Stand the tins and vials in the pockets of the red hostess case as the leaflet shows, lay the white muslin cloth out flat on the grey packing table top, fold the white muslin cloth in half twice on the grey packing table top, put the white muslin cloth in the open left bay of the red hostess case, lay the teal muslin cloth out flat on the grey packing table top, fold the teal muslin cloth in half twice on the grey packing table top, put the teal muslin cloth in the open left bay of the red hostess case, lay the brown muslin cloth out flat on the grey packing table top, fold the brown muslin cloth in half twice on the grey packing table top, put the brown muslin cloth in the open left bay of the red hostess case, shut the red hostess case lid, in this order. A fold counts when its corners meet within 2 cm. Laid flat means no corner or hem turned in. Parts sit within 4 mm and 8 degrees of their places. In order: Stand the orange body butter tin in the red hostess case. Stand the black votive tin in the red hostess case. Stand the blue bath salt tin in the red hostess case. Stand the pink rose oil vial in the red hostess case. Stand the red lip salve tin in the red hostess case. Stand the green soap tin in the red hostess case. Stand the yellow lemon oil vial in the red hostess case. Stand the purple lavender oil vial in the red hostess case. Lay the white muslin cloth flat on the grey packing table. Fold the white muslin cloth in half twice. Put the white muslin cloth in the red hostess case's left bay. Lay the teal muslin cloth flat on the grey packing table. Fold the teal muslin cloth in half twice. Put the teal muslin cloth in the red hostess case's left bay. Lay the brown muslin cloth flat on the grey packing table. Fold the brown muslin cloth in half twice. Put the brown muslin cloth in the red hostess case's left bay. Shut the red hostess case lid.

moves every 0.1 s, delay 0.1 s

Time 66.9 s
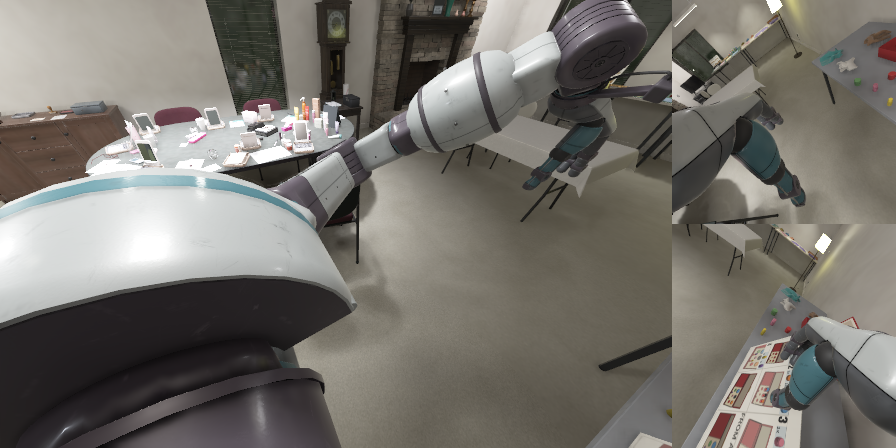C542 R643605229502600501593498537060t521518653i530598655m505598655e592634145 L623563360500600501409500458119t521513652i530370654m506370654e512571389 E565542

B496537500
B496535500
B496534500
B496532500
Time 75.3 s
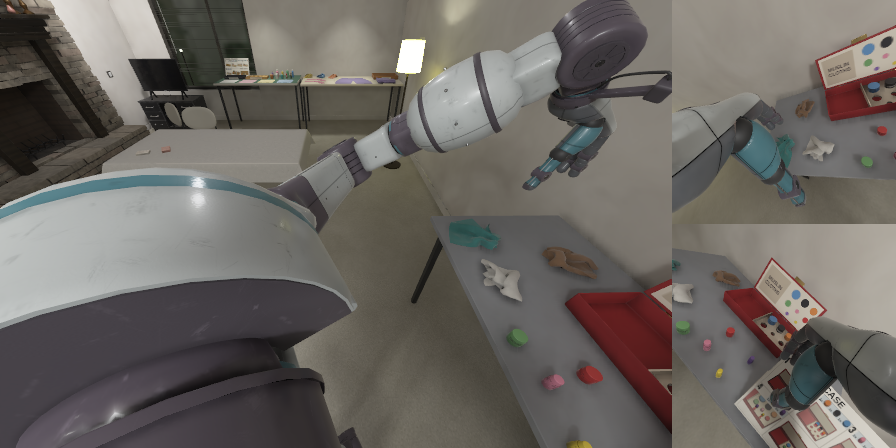C542 R643605229502600501593498537060t521518653i530598655m505598655e592634147 L623563360500600501409500458119t521513652i530370654m506370654e516571391 E565542

B538537458
B537536460
B536535461
B534534461
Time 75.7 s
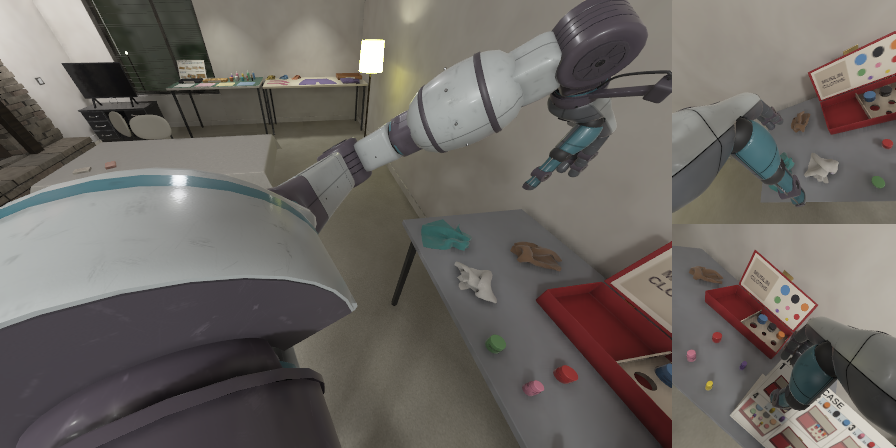C542 R643605229502600501593498537060t521518653i530598655m505598655e592634146 L623562360500600500409500458119t521513652i530370654m506370654e516571391 E565542

B533533463
B531532465
B530530466
B529529468
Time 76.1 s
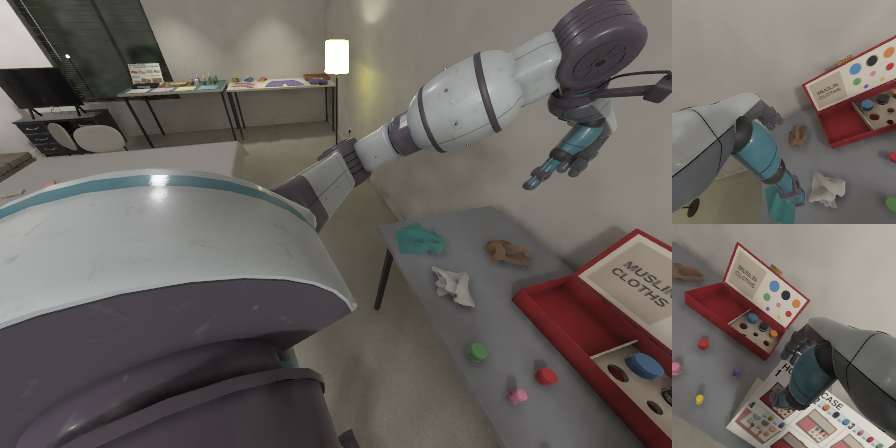C542 R643605229502600501593498537060t521518653i530598655m505598655e592634145 L623563360500600501409500458119t521513652i530370654m506370654e512571389 E565542

B527527470
B524525472
B522523474
B521521477
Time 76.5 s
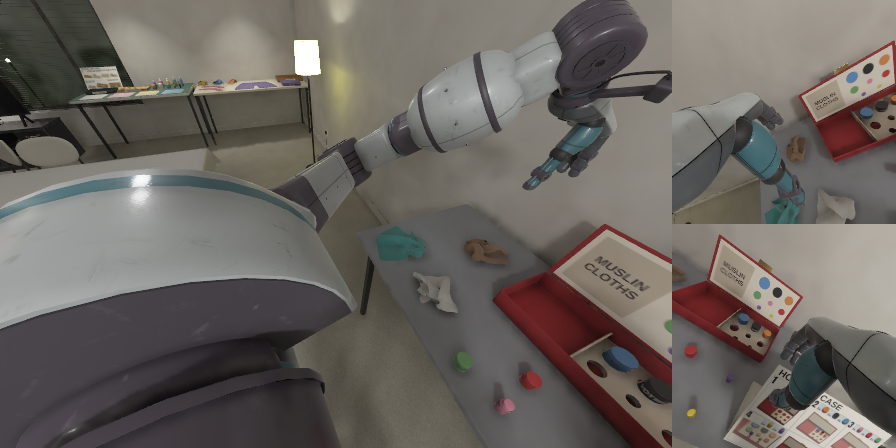C542 R643605229502600501593498537060t521518653i530598655m505598655e592634145 L623563360500600500409500458119t521513652i530370654m506370654e512571388 E565542

B519519480
B516517482
B514515484
B512512486
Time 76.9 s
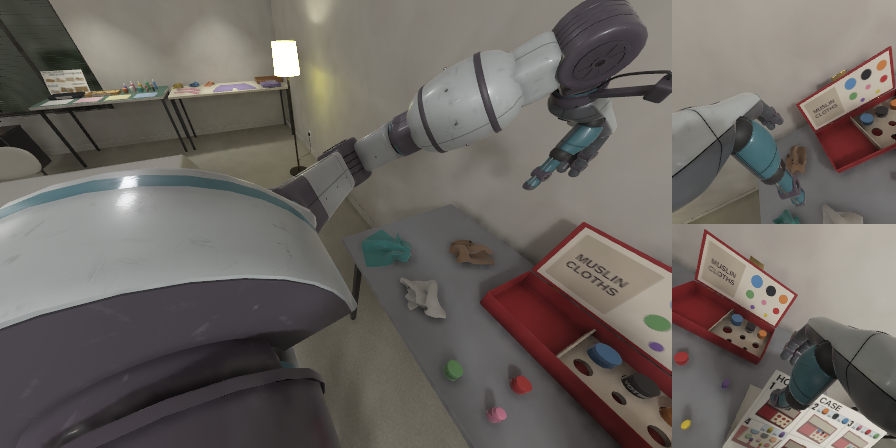C542 R643605229502600501593498537060t521518653i530598655m505598655e592634145 L623563360500600500409500458119t521513652i530370654m506370654e512571388 E565542

B509510489
B507507492
B505505495
hold
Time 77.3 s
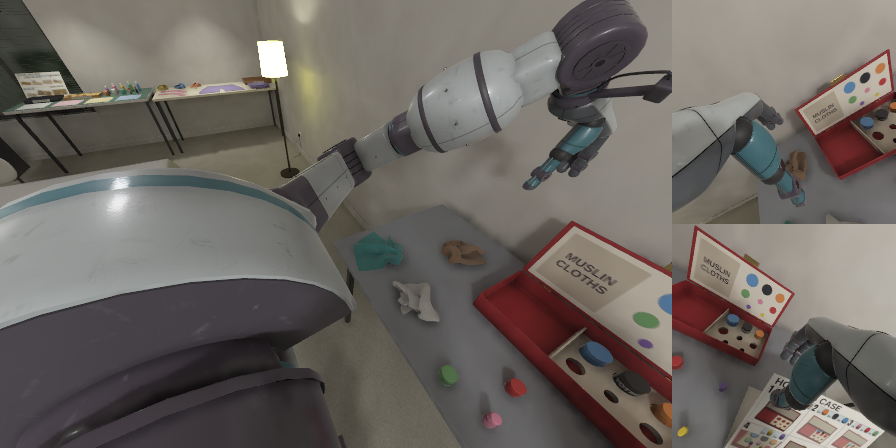C542 R643605229502600501593498537060t521518653i530598655m505598655e592634145 L623563360500600500409500458119t521513652i530370654m506370654e512571389 E565542

hold
hold
hold
hold
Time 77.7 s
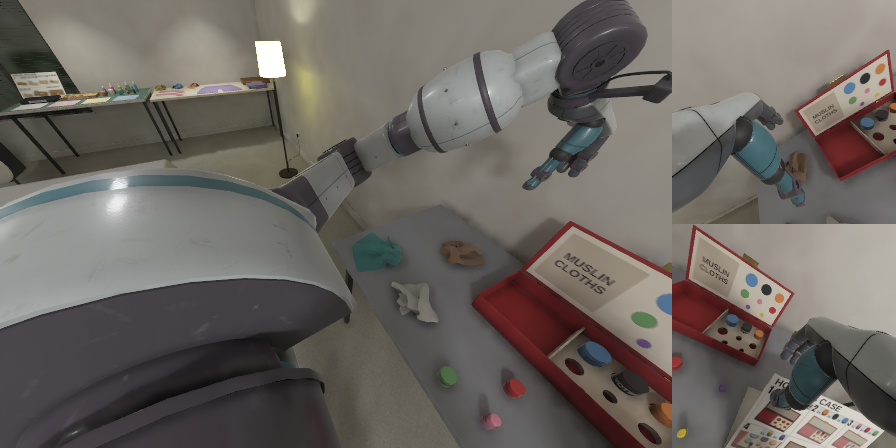C542 R643605229502600501593498537060t521518653i530598655m505598655e592634145 L623563360500600500409500458119t521513652i530370654m506370654e512571389 E565542

hold
hold
hold
hold
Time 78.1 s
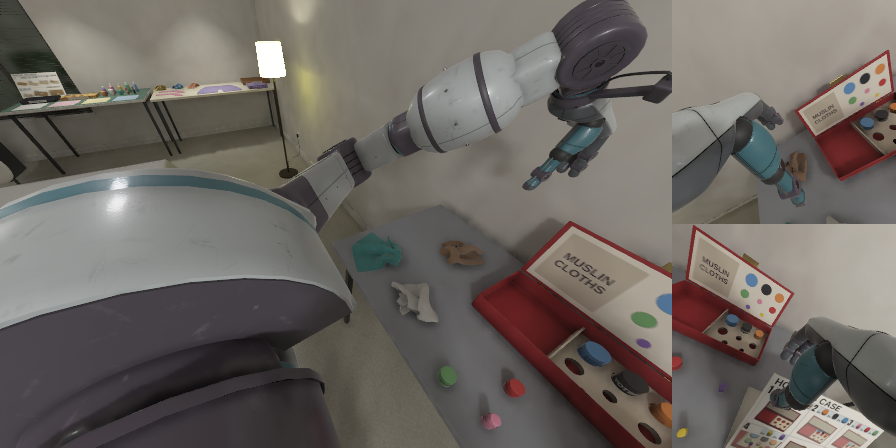C542 R643605229502600501593498537060t521518653i530598655m505598655e592634145 L623563360500600501409500458119t521513652i530370654m506370654e512571389 E565542

E497500
E480502
E452504
E418507
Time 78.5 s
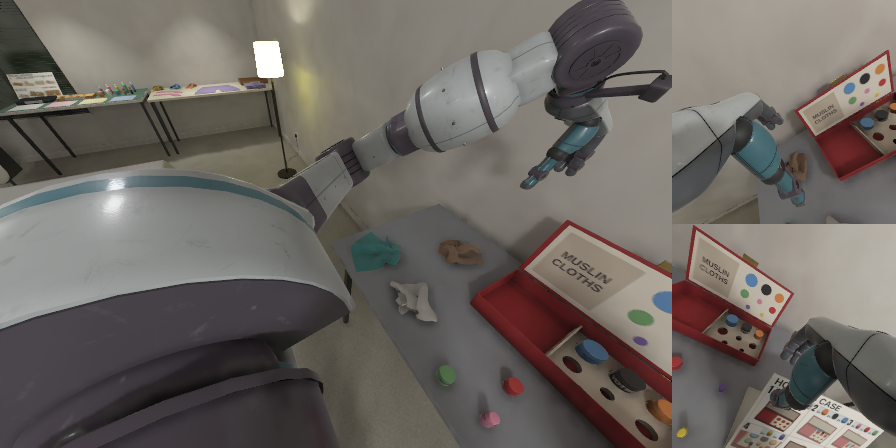C542 R643605232502600501592498539060t521518653i530598655m505598655e594634147 L621562362500600501410500457119t521513652i530370654m506370654e509571389 E564542

E387510
E365513
E355514
E357513
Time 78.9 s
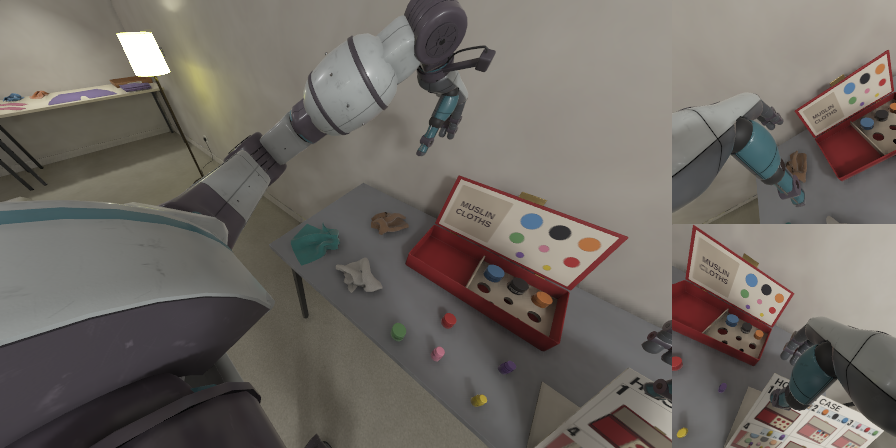C544 R632605288501600502568498573060t521518653i530598655m505598655e621633190 L558562398500600500435500424119t521513652i530370654m506370654e445570377 E540544

E372512
E397509
E432506
hold
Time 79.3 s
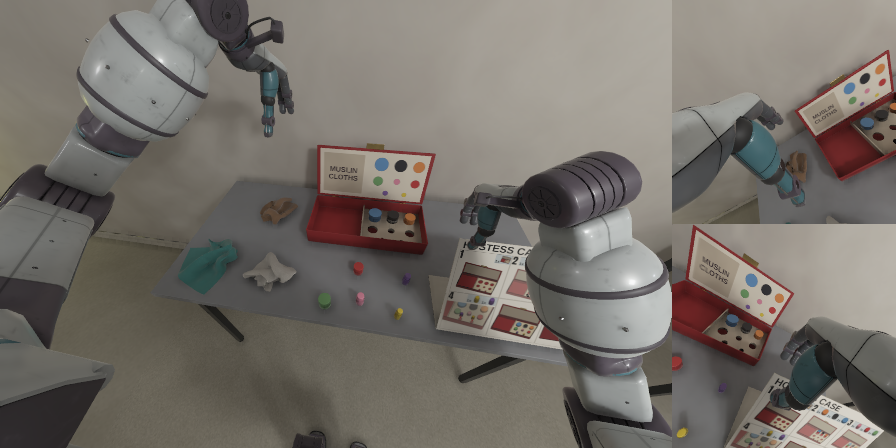C547 R588604343500600502523498597060t521518653i530598655m505598655e627632253 L470561403500600500481500402119t521513652i530370654m506370654e382570329 E510547

hold
hold
hold
hold
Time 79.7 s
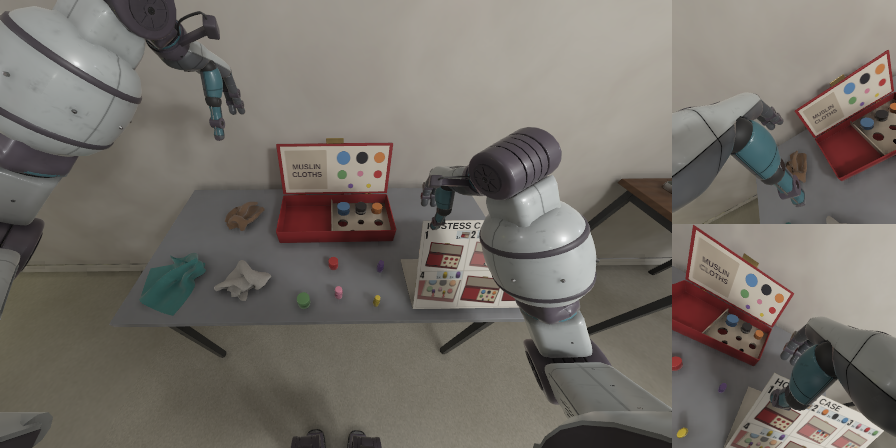C548 R568604356500600502506498600060t521518653i530598655m505598655e622632274 L441561394499600500499500400119t521513652i530370654m506370654e367569306 E500548

hold
L501501499
R501500500e506496499 L504504496t500497501i500503501m500504500
R503500500e512493498 L508508492500501500500t500493501i500507501m500507500
R505500500e515491497 L515513487500502500500t500490501i500510501m500510500
R506500500e516490495 L520518483500502500500t500489500i500510500m500511500
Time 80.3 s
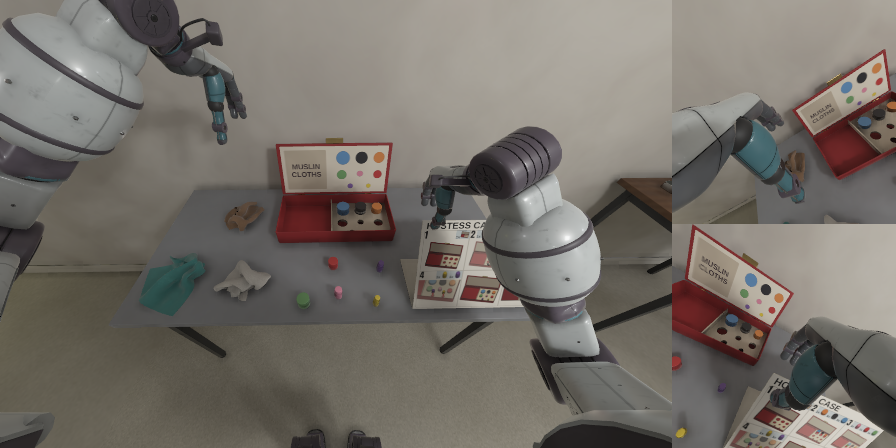C548 R568603356500600502506498600060t521518653i530598655m505598655e624631274 L443562392500600500498500400116t522510653i530374655m506374654e367570305 E500548

R507499500e516490495 L524521480500503500500t500490500i500510500m500511500
R508499500e516489494 L526524477500503500500t500490500i500510500m500511500
R509500500e517490493 L527529476499503500500t500490500i500510500m500511500
R509498500e517488493 L526528477499503500500t500489500i500510500m500511500
